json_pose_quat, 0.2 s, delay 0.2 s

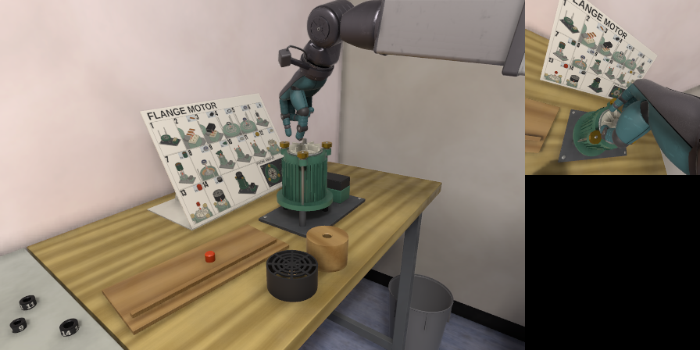R 771 -97 1039, -2 3 -100, 88 -48 -4, 14, tips 15 25 122, 16 71 123, 6 36 87, -8 31 78, -18 32 71. Base. Camera 387 511 1194, 58 -74 -33, -80 -60 -4
{"arm": {"position": [0.771, -0.097, 1.039], "rotation": [0.020, -0.859, -0.511, 0.002], "gripper": 0.014, "thumb": [0.015, 0.025, 0.122], "index": [0.016, 0.071, 0.123], "middle": [0.006, 0.036, 0.087], "ring": [-0.008, 0.031, 0.078], "little": [-0.018, 0.032, 0.071]}, "base": [0.000, 0.000, 0.000]}

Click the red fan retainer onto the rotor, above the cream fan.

{"arm": {"position": [0.789, -0.012, 0.990], "rotation": [0.011, -0.872, -0.489, 0.000], "gripper": 0.009, "thumb": [0.015, 0.024, 0.122], "index": [0.015, 0.071, 0.123], "middle": [0.006, 0.037, 0.087], "ring": [-0.008, 0.032, 0.078]}}
